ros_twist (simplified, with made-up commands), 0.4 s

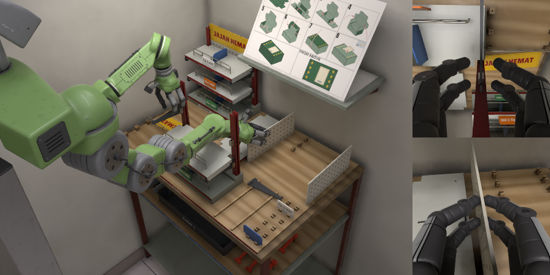R 804 -217 950, 77 -35 -54, -37 -93 8, 2, tips 18 -8 147, 18 10 147, -18 9 147, -18 -8 147. L 618 59 1103, 9 -1 -100, 22 97 1, 31, tips 19 24 147, 18 -23 147, -18 -23 146, -18 23 146. Base. Camera -357 -872 2062, 60 48 -64, 58 -81 -6

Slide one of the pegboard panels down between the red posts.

right_twist: {linear: {x: 0.001, y: -0.001, z: 0.043}, angular: {x: 0.00, y: 0.00, z: 0.00}}
right_gripper: {position: 0.000}
right_thumb: {thumb_x: 0.000, thumb_y: 0.050, thumb_z: -0.033}
right_index: {index_x: 0.000, index_y: -0.074, index_z: -0.049}
right_middle: {middle_x: 0.000, middle_y: -0.073, middle_z: -0.053}
right_ring: {ring_x: 0.000, ring_y: 0.071, ring_z: -0.053}
left_twist: {linear: {x: 0.000, y: 0.000, z: 0.000}, angular: {x: 0.00, y: 0.00, z: 0.00}}
left_gripper: {position: 0.031}
left_thumb: {thumb_x: 0.000, thumb_y: 0.000, thumb_z: 0.000}
left_index: {index_x: 0.000, index_y: 0.000, index_z: 0.000}
left_middle: {middle_x: 0.000, middle_y: 0.000, middle_z: 0.000}
left_ring: {ring_x: 0.000, ring_y: 0.000, ring_z: 0.000}
cmd_vel: {linear: {x: 0.000, y: 0.000}, angular: {z: 0.000}}
